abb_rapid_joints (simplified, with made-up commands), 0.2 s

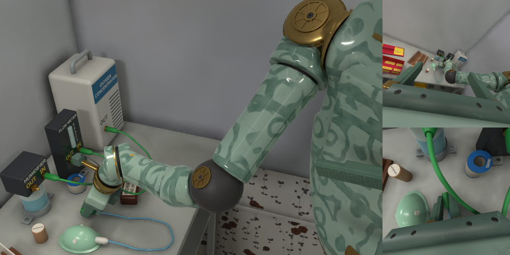R joints 52 -10 97 81 137 58 116, 418 -552 816, 36 -36 -86, -69 -73 1, 14. L joints 68 50 -57 143 79 -46 -124, 339 5 1274, 28 -92 -27, -87 -36 35, 110. Torso joints 426. Base. Camera 578 151 1580, -45 -66 -60, -82 57 -1
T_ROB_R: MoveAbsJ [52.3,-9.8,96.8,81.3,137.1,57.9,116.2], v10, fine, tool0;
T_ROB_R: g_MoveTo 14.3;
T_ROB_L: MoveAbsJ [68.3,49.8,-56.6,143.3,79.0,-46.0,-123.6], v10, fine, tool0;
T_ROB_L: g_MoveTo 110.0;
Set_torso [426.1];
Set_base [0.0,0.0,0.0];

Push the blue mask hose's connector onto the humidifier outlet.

T_ROB_R: MoveAbsJ [52.2,-9.6,96.9,81.0,137.0,57.5,116.3], v10, fine, tool0;
T_ROB_R: g_MoveTo 0.2;
T_ROB_L: MoveAbsJ [68.4,49.6,-56.6,143.3,79.0,-46.1,-123.5], v10, fine, tool0;
Set_base [-0.1,0.0,0.0];
